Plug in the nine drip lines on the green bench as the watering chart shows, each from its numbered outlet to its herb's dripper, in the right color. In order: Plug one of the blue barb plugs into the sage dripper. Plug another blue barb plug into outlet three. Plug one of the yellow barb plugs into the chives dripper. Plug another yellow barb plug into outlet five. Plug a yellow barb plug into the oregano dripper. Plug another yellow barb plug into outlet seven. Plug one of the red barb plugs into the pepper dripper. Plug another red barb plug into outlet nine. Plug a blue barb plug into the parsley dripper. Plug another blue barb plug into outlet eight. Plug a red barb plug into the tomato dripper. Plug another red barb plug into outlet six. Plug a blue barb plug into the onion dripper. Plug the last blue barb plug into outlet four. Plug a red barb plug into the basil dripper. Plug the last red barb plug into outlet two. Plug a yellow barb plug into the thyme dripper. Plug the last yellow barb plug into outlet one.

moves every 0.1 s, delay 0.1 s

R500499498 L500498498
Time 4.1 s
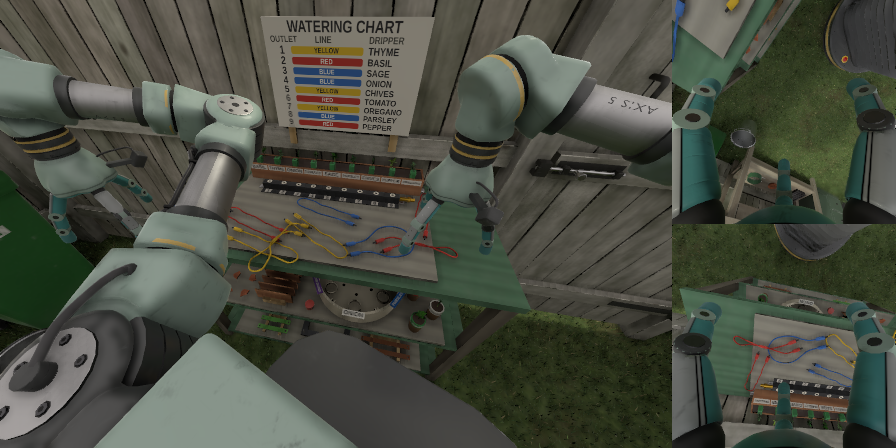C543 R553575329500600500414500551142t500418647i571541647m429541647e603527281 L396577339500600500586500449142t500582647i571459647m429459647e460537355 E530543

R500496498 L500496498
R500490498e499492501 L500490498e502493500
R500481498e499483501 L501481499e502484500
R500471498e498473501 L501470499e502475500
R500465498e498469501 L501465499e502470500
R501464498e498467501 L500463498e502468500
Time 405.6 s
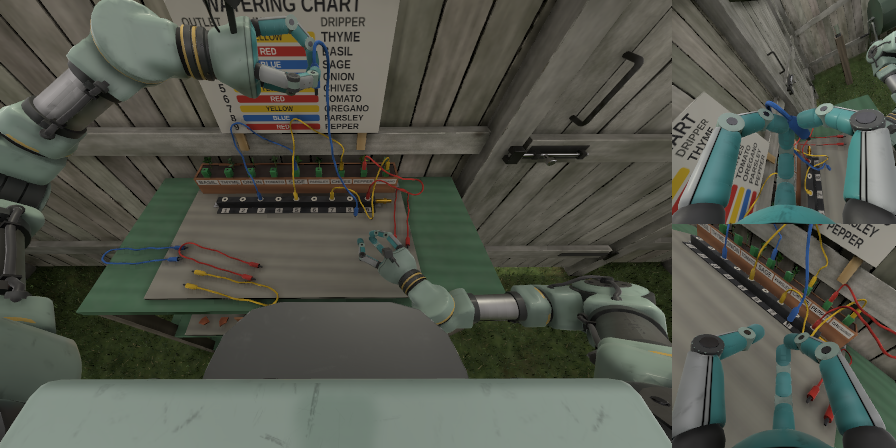C553 R530631341455520587589507544017t500466647i507504647m493503646e623599281 L498533356596517521521503402007t500524631i505501632m495500631e388552308 E500553

hold
hold
hold
hold
hold
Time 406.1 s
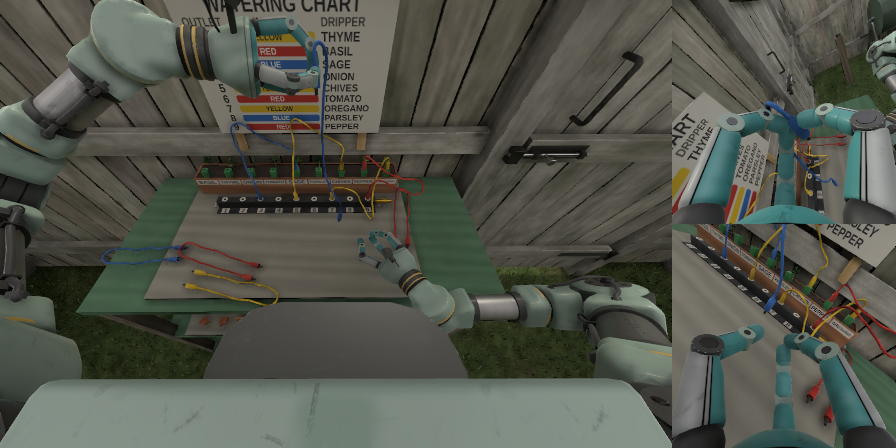C553 R530631341455520587589507544017t500466647i507504647m493503646e623599281 L498533356596517521521503402007t500524631i505501632m495500631e388552308 E500553

hold
hold
hold
hold
hold
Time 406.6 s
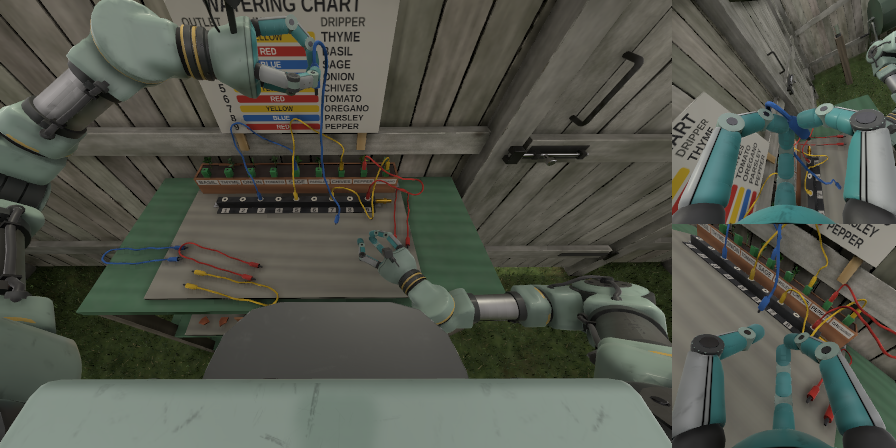C553 R530631341455520587589507544017t500466647i507504647m493503646e623599281 L498533356596517521521503402007t500524631i505501632m495500631e388552308 E500553

hold
hold
hold
hold
hold
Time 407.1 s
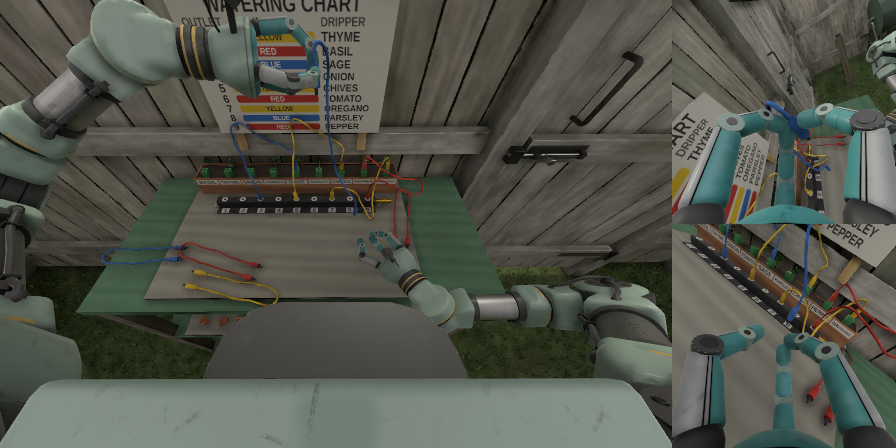C553 R530631341455520587589507544017t500466647i507504647m493503646e623599281 L498533356596517521521503402007t500524631i505501632m495500631e388552308 E500553

hold
hold
hold
hold
hold
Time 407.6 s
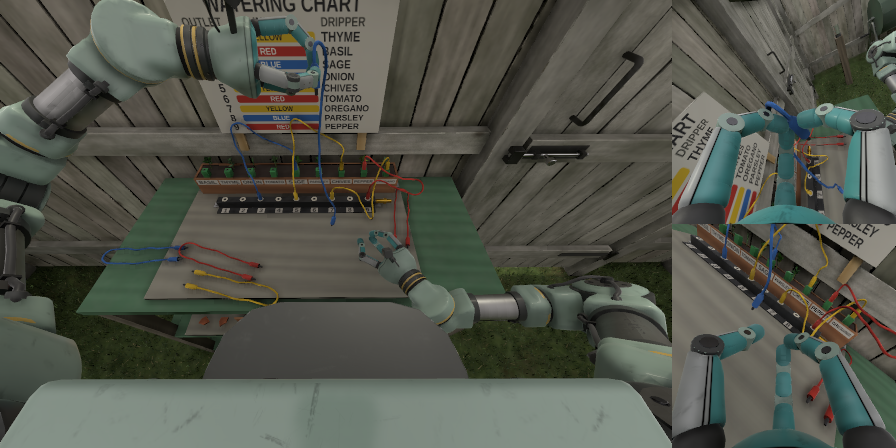C553 R530631341455520587589507544017t500466647i507504647m493503646e623599281 L498533356596517521521503402007t500524631i505501632m495500631e388552308 E500553

hold
hold
hold
hold
hold
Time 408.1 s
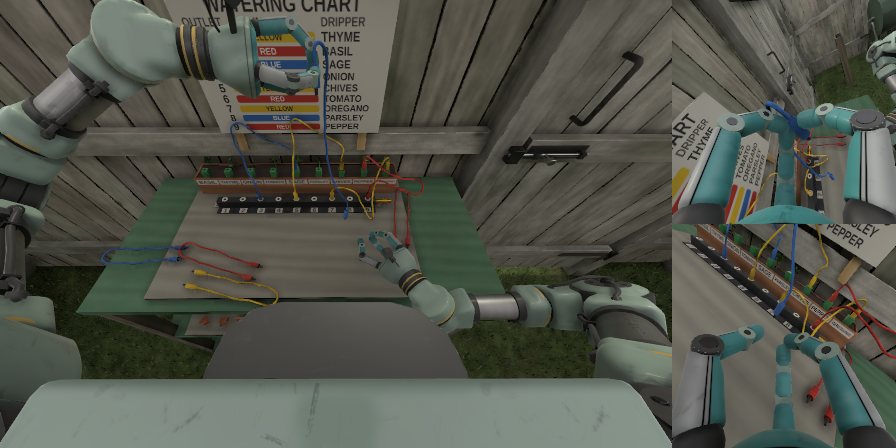C553 R530631341455520587589507544017t500466647i507504647m493503646e623599281 L498533356596517521521503402007t500524631i505501632m495500631e388552308 E500553

hold
hold
hold
hold
hold
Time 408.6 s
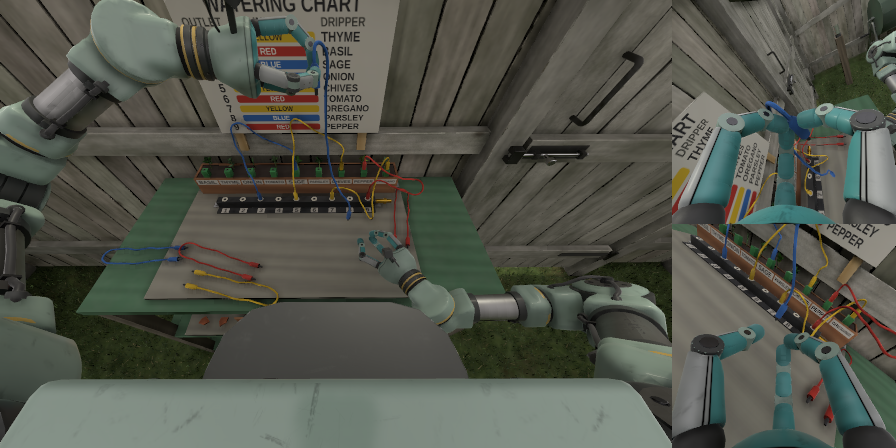C553 R530631341455520587589507544017t500466647i507504647m493503646e623599281 L498533356596517521521503402007t500524631i505501632m495500631e388552308 E500553

hold
hold
hold
hold
hold
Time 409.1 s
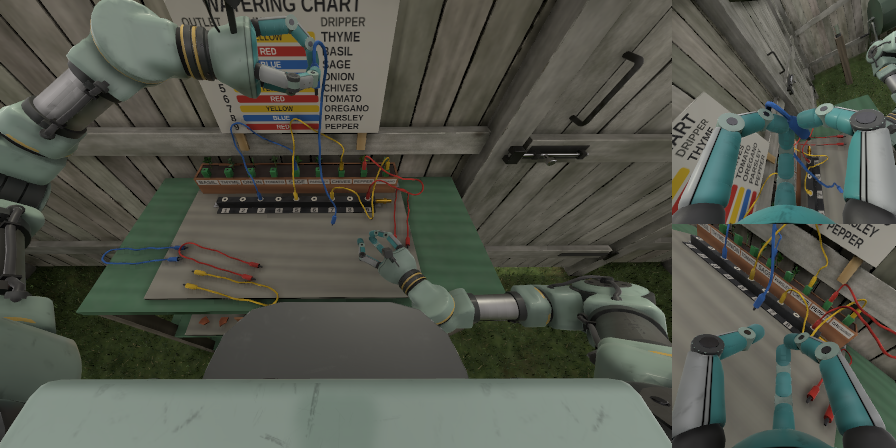C553 R530631341455520587589507544017t500466647i507504647m493503646e623599281 L498533356596517521521503402007t500524631i505501632m495500631e388552308 E500553

hold
hold
hold
hold
hold
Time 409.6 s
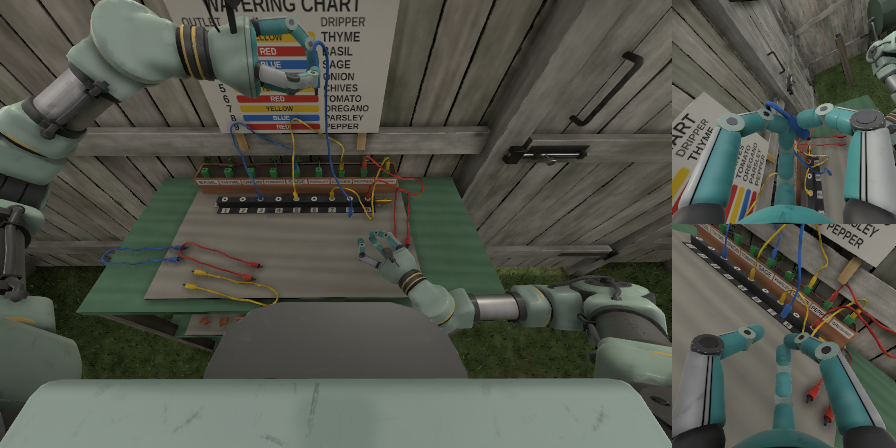C553 R530631341455520587589507544017t500466647i507504647m493503646e623599281 L498533356596517521521503402007t500524631i505501632m495500631e388552308 E500553

hold
hold
hold
hold
hold
